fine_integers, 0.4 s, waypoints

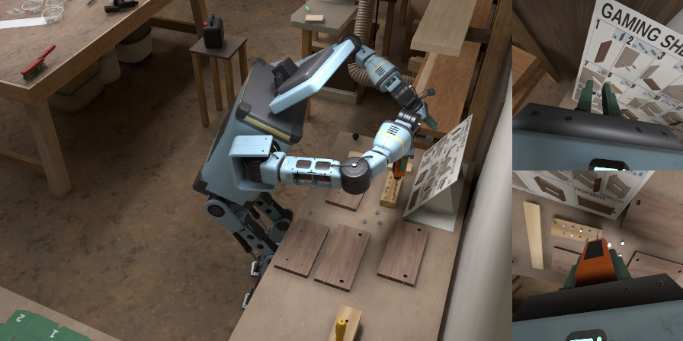R 562 -50 1009, 0 0 -100, 26 -97 0, 42. L 710 225 995, 71 0 -70, 1 -100 0, 18. Base. Camera 348 -1528 2312, -17 72 -68, 98 18 -5
56207,-4988,100863,-31115,-4135,43,4183,70960,22538,99478,-28965,-114,-12106,1761,0,0,0

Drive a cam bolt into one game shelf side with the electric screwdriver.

56226,-4976,100604,-31111,-4131,35,3185,70936,22535,99498,-28964,-114,-12112,1761,-9,-4,0
